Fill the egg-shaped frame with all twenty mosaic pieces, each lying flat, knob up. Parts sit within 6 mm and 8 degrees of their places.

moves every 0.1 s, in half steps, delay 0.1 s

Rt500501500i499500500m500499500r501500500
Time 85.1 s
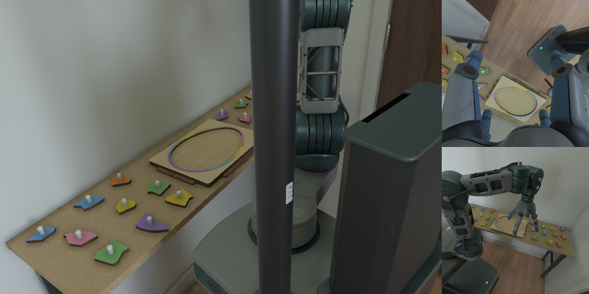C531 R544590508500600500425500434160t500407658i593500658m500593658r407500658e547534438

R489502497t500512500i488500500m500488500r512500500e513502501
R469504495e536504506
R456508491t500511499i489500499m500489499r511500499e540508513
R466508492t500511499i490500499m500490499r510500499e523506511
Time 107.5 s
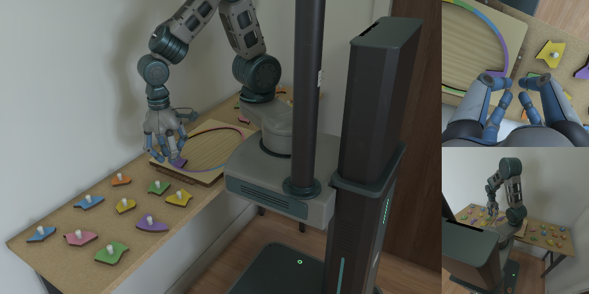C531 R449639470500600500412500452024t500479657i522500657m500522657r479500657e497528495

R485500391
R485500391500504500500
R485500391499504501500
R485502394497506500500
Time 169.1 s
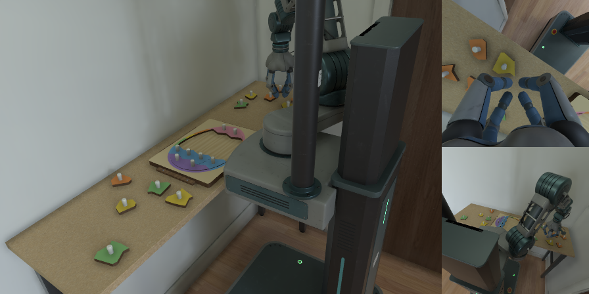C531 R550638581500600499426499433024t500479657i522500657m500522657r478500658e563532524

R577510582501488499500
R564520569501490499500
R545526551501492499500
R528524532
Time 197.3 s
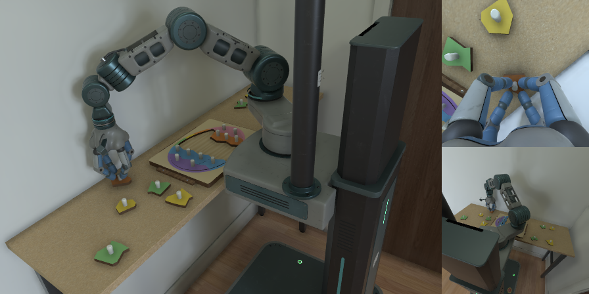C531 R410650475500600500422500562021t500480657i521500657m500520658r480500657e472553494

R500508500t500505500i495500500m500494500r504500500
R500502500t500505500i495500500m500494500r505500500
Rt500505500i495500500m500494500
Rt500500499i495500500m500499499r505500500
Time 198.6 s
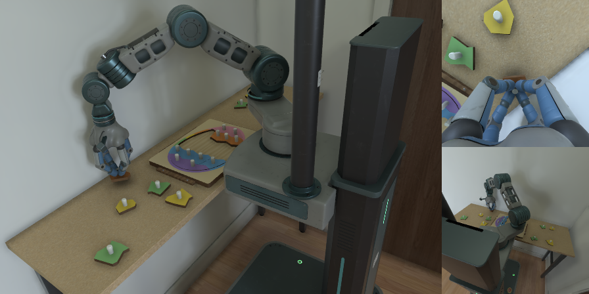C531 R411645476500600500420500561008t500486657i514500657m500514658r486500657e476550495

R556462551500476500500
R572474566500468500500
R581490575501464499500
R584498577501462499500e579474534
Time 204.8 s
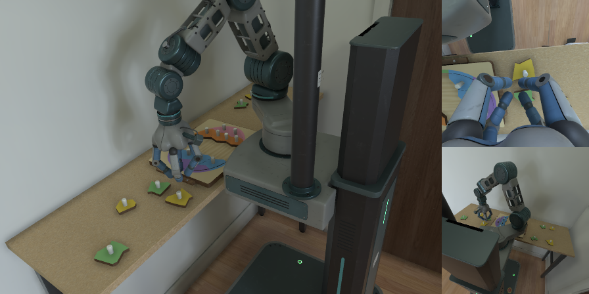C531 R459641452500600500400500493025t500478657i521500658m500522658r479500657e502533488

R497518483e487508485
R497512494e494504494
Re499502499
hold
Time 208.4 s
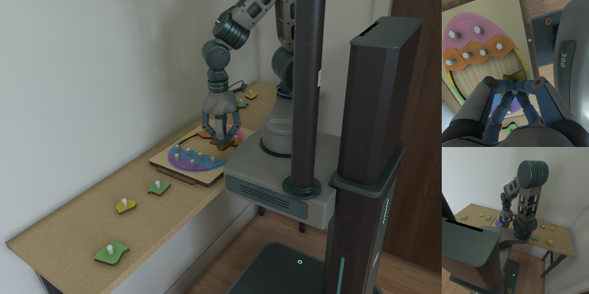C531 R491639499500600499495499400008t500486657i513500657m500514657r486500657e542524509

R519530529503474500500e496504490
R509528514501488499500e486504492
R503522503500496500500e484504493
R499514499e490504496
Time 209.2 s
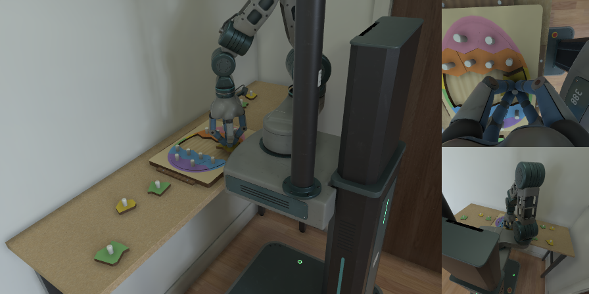C531 R495646504500600500512500401008t500486657i513500657m500514657r486500657e541526506

hold
R500502500500498500500
R500506500500496500500
R500510500
R500510500e496506493
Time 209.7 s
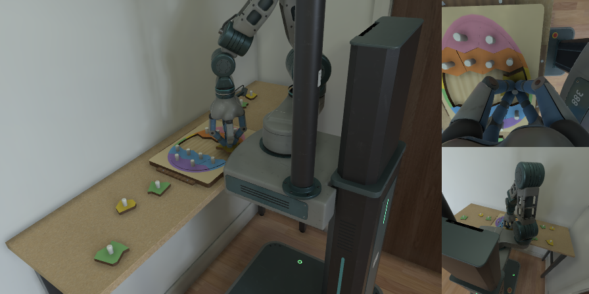C531 R495647505500600500514500401008t500486657i513500657m500514657r486500657e540526506

R500510500
R500510500
R501508501
R504504501
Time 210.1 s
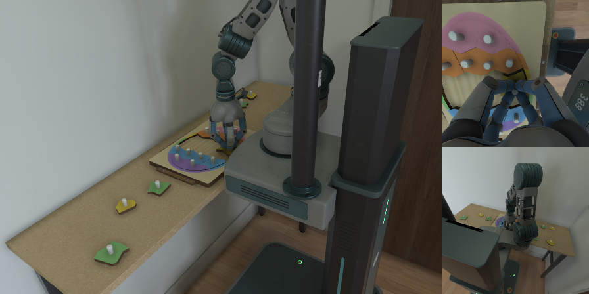C531 R495649505500600500514500401008t500486657i513500657m500514657r486500657e539527506

R506500503
R504500504t500505497i491501496m500490495r508500496
Rt500502499i497500499m500497499r503500499
Rt500499500i501500500m500501500r499500500
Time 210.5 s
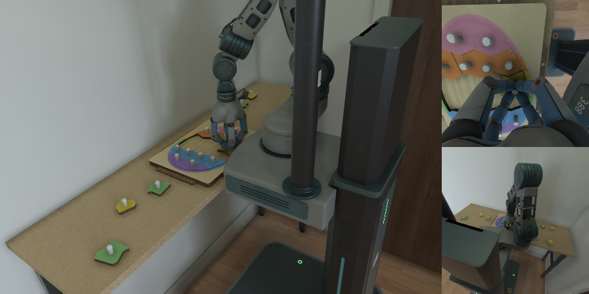C531 R496650505500600500514500401009t500486657i513500657m500514657r485500657e539527506

Rt500497500i503500500m500503500r497500500
R500500500t500495500i505500500m500505500r495500500
Rt500493500i508500500m500507500r493500500
Rt500496500i506500500m500505500r496500500
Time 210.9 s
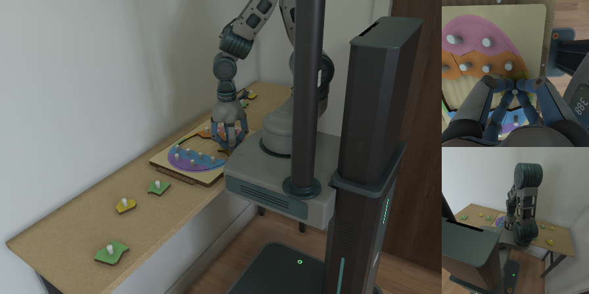C531 R496650505500600500514500401017t500482657i517500658m500518658r481500657e539527506

Rt500498500i503500500
hold
hold
R500482500
R501464501
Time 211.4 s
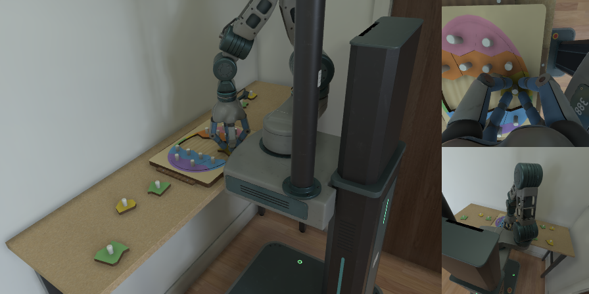C531 R496649505500600500514500401024t500479657i521500658m500522658r478500657e540526506

R510458510500504500500
R519460524501510499500
R535468547501522499500e558496489
R550476570500532500500e558498480
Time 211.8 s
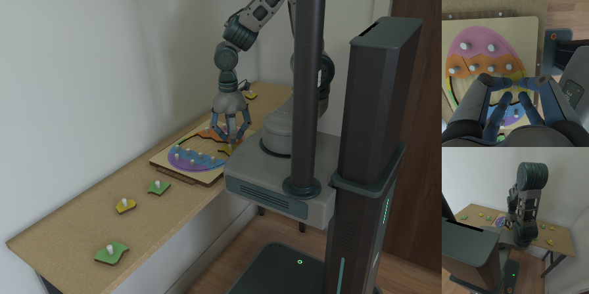C531 R499641509500600500509500400024t500479657i521500658m500522658r478500657e551525505

R566486588500538500500e550500479
R574496599500542500500e536502482
R577500604500546500500
R579500603501546499500
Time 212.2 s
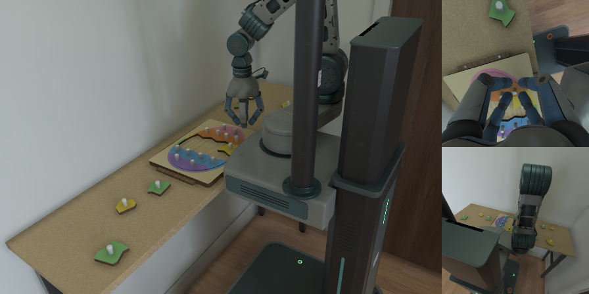C531 R513638528499600499479499402024t500479657i521500658m500522658r478500657e560525502

R577500604501546499500
R577502604501546499500
R577500604501546499500
R575500604501546499500
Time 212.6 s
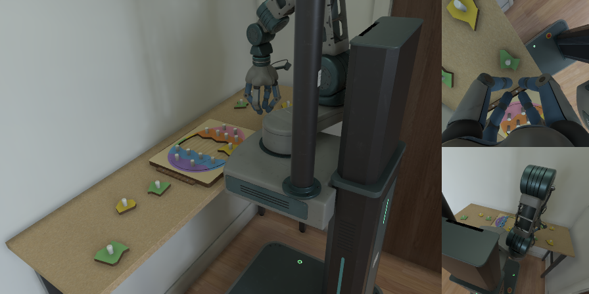C531 R530638550500600499448499415024t500479657i521500658m500522658r478500657e562526508

R575500604501546499500
R576502603501546499500
R569512593503542500500
R557522579503536500500
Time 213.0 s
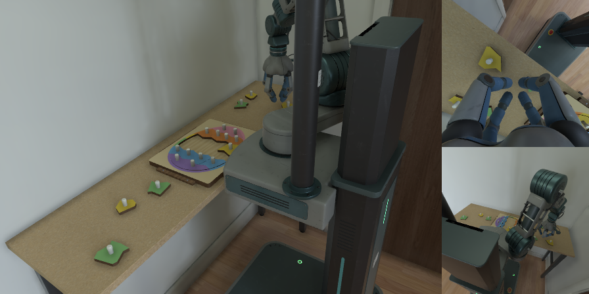C531 R546639572500600499422499437024t500479657i521500658m500522658r478500657e563530520

R540526557501524499500e508528546
R523524536501516499500
R509518517
R500512506
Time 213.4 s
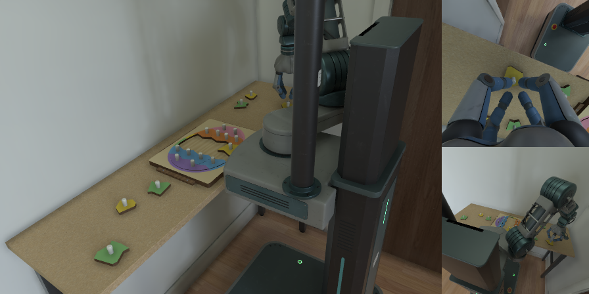C531 R554644583500600499413499451024t500479657i521500658m500522658r478500657e565534528

hold
hold
hold
hold
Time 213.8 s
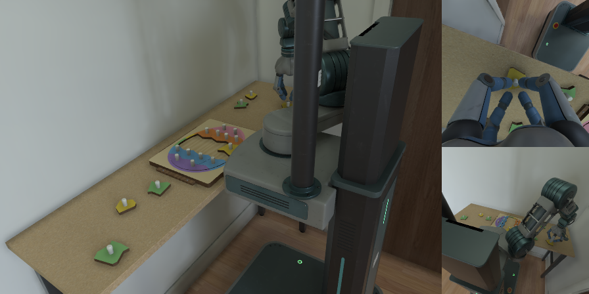C531 R554645583500600500413500451024t500479657i521500658m500522658r478500657e565534528

R499514499
R500528497
R500530497
R500524500t500505500i494500499m500495500r504500500
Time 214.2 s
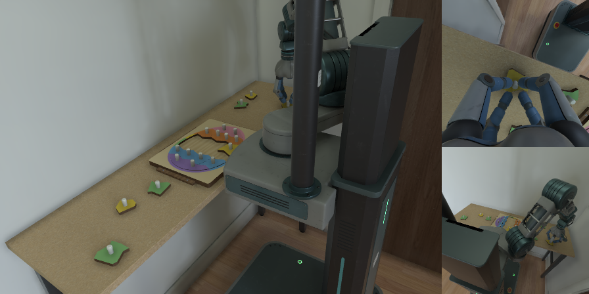C531 R554649583500600500413500451024t500479657i521500658m500522658r478500657e564535529

R500516500
R500510500t500505500i495500500m500495500r504500500
Rt500505500i496500500m500495500r504500500
Rt500505500i496500500m500495500r504500500
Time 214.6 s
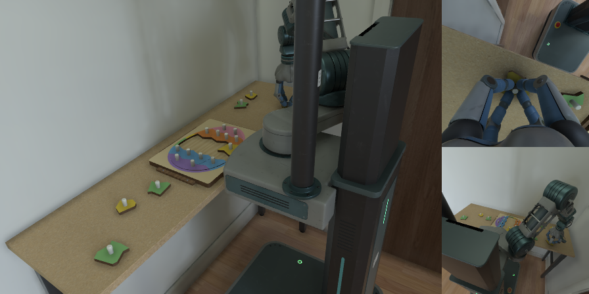C531 R554652583500600500413500451013t500485657i516500657m500516658r483500657e564537531

Rt500503500i495500500m500497500r504500500
Ri498500499m500497498r501500499
Rt500504497i494500496m500492495r506500496
Rt500507495i490500493m500487493r510500494
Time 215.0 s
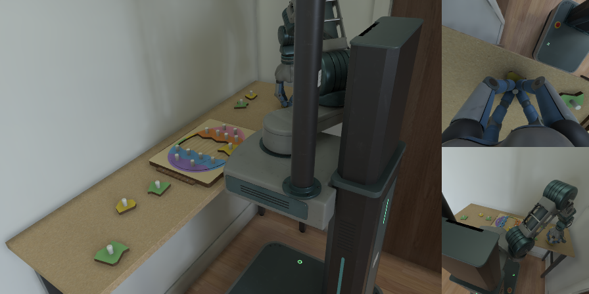C531 R554651583500600500413500451011t500486658i514500658m500515658r484500657e564537531

R500498500t500508495i488500493m500487493r511500494
R500484500i489500495
R499468499500502500500t500507497
R491458492500506500500
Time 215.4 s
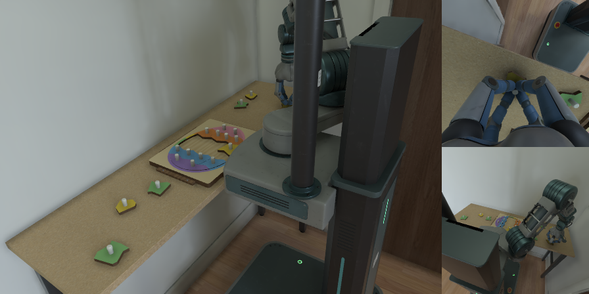C531 R554648583500600500413500451009t500487657i513500657m500514657r485500656e564535529

R480454481500514500500r510500495
R462456464500526500500
R445462448500540500500
R429476432500552500500
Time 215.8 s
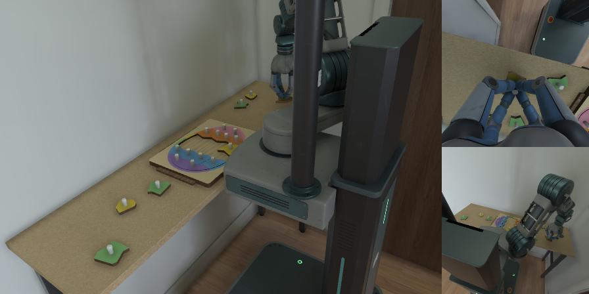C531 R548640577500600501407500464009t500487657i513500657m500514657r485500656e563531523

R422490423497558500500
R418498418497560500500
R416500420499560501500
R418500418499560501500
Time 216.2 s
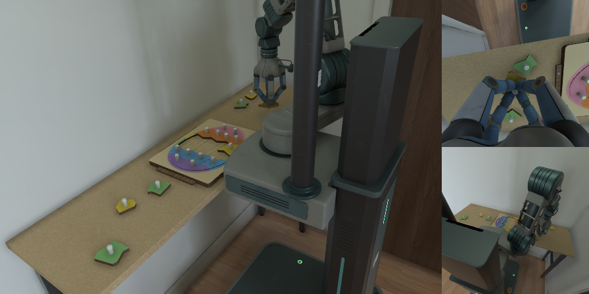C531 R532638561500600501400500506009t500487657i513500657m500514657r485500656e559527513

R418500418499562501500
R416500420499562501500
R416500420499560501500e480502489
R418500418497560500500e474504492
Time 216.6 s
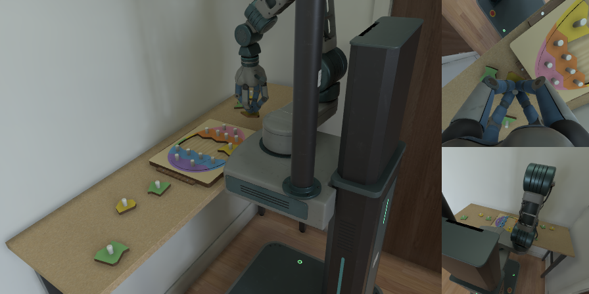C531 R512638541500600501415500553009t500487657i513500657m500514657r485500656e555525508

R419500417497562500500
R416500420499562501500
R418502421499560501500
R426506427499556501500
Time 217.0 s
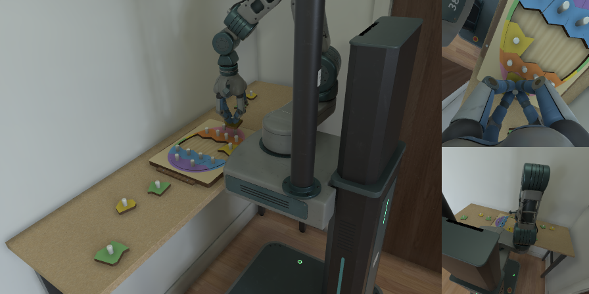C531 R494638524501600500447500585009t500487657i513500657m500514657r485500656e546526508

R436514436499548501500
R454524456499534501500
R473530474499522501500
R488528489
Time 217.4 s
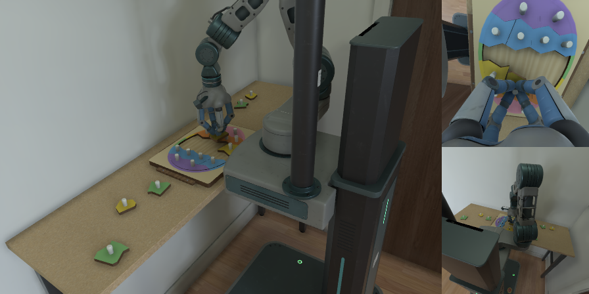C531 R485642514501600500469500595009t500487657i513500657m500514657r485500656e538527508

R496522499
R500514500
R500508500501500501500
hold
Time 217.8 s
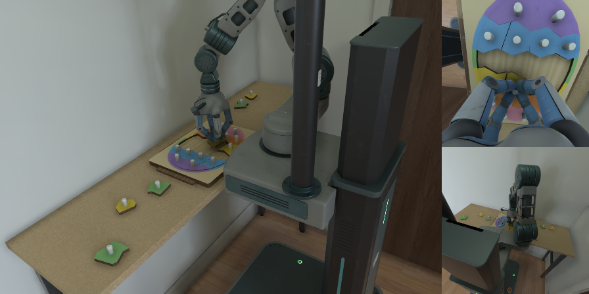C531 R484646513500600500472500596009t500487657i513500657m500514657r485500656e533529508

hold
hold
R501506501500502500500
R500514500500504500500
R500516500
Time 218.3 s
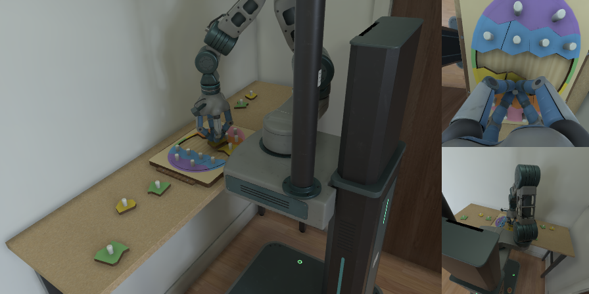C531 R484647514500600500473500596009t500487657i513500657m500514657r485500656e532529508

R500512500
R504506501
R507504501
R509502503
